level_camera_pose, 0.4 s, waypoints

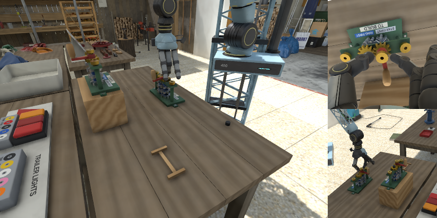R 3 271 827, 0 100 0, 26 0 -97, 37, tips 0 -31 176, 30 110 169, 0 29 178, -30 108 170. Base. Camera 436, -1 52 85, 100 2 0
R501568457500600500526500403037t500500500i500500500m500500500r500500500 B500500500

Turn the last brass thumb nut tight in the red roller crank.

R501568457500600500583500444037i500513489m500501500r500516488
